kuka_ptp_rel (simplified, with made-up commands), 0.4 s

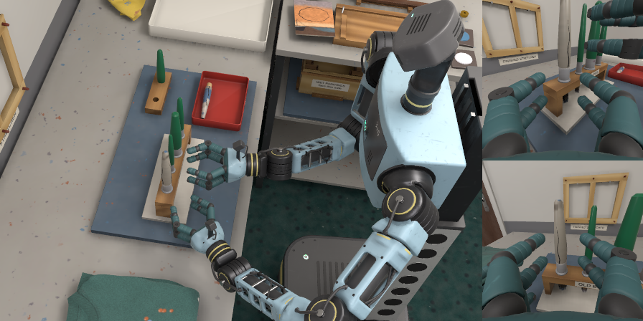R joints -2 -6 -39 106 -69 -36 149, 539 16 202, 100 10 -1, 9 -100 -2, 45, tips 19 -31 131, 19 30 131, -19 30 131, -19 -30 131. L joints 53 53 -93 92 55 31 97, 551 100 127, 63 -78 0, -78 -63 0, 44, tips 19 30 131, 19 -30 131, -19 -30 131, -19 30 131. Torso joints 679. Base. Camera 468 910 1469, -3 -59 -81, -100 -4 7

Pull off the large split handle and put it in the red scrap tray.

R: PTP_REL {A1 0.73, A2 0.63, A3 -0.66, A4 -0.24, A5 0.26, A6 -0.88, A7 0.59}
R: GRIP(44.8)
L: PTP_REL {A1 -0.01, A2 0.08, A3 0.02, A4 0.10, A5 0.01, A6 0.00, A7 -0.02}
